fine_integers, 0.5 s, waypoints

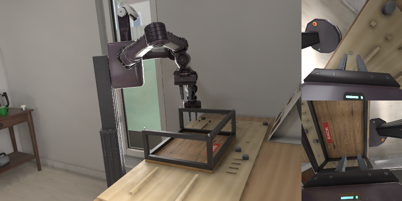R 367 -228 273, 0 0 -100, -85 52 0, 34. L 440 44 65, 0 0 -100, 100 -3 0, 29. Base. Camera 182 -1595 564, -1 98 -21, 100 -1 -9
36712,-22763,27274,-15338,27389,2,3372,44010,4357,6486,-22508,-21905,-56,2854,0,0,0

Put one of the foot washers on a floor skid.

36666,-22736,27359,-15494,27375,45,3372,43400,3565,5486,-22449,-21968,-16,2854,5,36,6
